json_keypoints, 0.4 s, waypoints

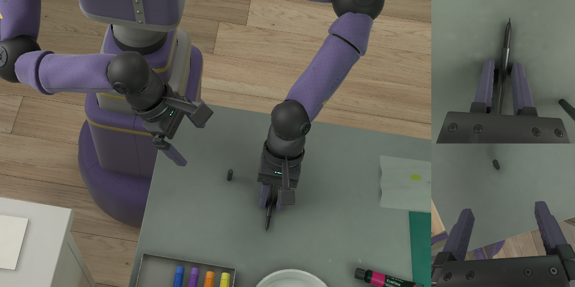R 321 161 113, 14 54 -83, 97 -24 0, 68. L 365 321 15, 46 -1 -89, -2 -100 0, 19. Camera 790 234 1076, -44 -3 -90, -15 99 5
{"right": {"points": [304.7, 96.2, 212.4, 278.2, 171.8, 112.9, 363.7, 150.7, 113.0]}, "left": {"points": [310.4, 322.0, 121.2, 365.0, 301.5, 14.6, 365.6, 340.6, 14.6]}}

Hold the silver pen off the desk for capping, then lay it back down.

{"right": {"points": [304.7, 96.1, 212.6, 278.2, 171.7, 113.0, 363.6, 150.6, 113.1]}, "left": {"points": [310.5, 321.4, 119.6, 364.6, 309.8, 12.7, 365.0, 329.8, 12.6]}}
